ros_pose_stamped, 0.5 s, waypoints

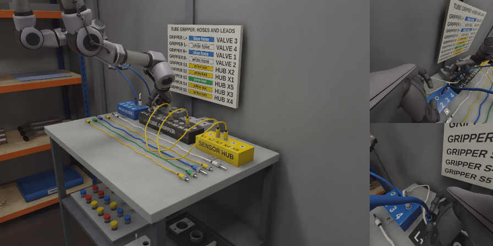R 445 -68 954, -30 50 -81, 93 35 -12, 12, tips 16 27 108, 23 65 109, 5 44 74, -11 40 66, -27 37 60. L 417 162 1088, -33 -53 -78, -92 36 14, 14, tips 16 -26 108, 23 -67 110, 5 -44 75, -11 -40 66, -27 -38 60. Base. Camera -273 -1145 1309, 61 72 -32, 76 -65 1
right_pose: {position: {x: 0.4450, y: -0.0684, z: 0.9544}, orientation: {x: -0.557, y: -0.772, z: -0.122, w: 0.280}}
right_gripper: {position: 0.0124}
right_thumb: {thumb_x: 0.0159, thumb_y: 0.0270, thumb_z: 0.1080}
right_index: {index_x: 0.0225, index_y: 0.0649, index_z: 0.1095}
right_middle: {middle_x: 0.0050, middle_y: 0.0438, middle_z: 0.0742}
right_ring: {ring_x: -0.0113, ring_y: 0.0399, ring_z: 0.0661}
right_little: {little_x: -0.0270, little_y: 0.0373, little_z: 0.0596}
left_pose: {position: {x: 0.4167, y: 0.1617, z: 1.0876}, orientation: {x: 0.549, y: -0.767, z: 0.128, w: 0.307}}
left_gripper: {position: 0.0139}
left_thumb: {thumb_x: 0.0158, thumb_y: -0.0262, thumb_z: 0.1083}
left_index: {index_x: 0.0227, index_y: -0.0666, index_z: 0.1095}
left_middle: {middle_x: 0.0050, middle_y: -0.0436, middle_z: 0.0745}
left_ring: {ring_x: -0.0113, ring_y: -0.0397, ring_z: 0.0658}
left_little: {little_x: -0.0270, little_y: -0.0375, little_z: 0.0597}
base: {forward: 0.0000, left: 0.0000, turn_left: 0.000}

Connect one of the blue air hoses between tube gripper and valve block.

right_pose: {position: {x: 0.4388, y: -0.0660, z: 0.9522}, orientation: {x: -0.557, y: -0.771, z: -0.122, w: 0.284}}
right_gripper: {position: 0.0118}
right_thumb: {thumb_x: 0.0149, thumb_y: 0.0279, thumb_z: 0.1090}
right_index: {index_x: 0.0225, index_y: 0.0656, index_z: 0.1095}
right_middle: {middle_x: 0.0050, middle_y: 0.0434, middle_z: 0.0738}
right_ring: {ring_x: -0.0115, ring_y: 0.0401, ring_z: 0.0656}
right_little: {little_x: -0.0273, little_y: 0.0373, little_z: 0.0597}
left_pose: {position: {x: 0.4168, y: 0.1616, z: 1.0877}, orientation: {x: 0.549, y: -0.767, z: 0.128, w: 0.307}}
left_thumb: {thumb_x: 0.0166, thumb_y: -0.0254, thumb_z: 0.1084}
left_index: {index_x: 0.0230, index_y: -0.0664, index_z: 0.1095}
left_middle: {middle_x: 0.0050, middle_y: -0.0436, middle_z: 0.0737}
left_ring: {ring_x: -0.0117, ring_y: -0.0401, ring_z: 0.0655}
left_little: {little_x: -0.0273, little_y: -0.0374, little_z: 0.0598}
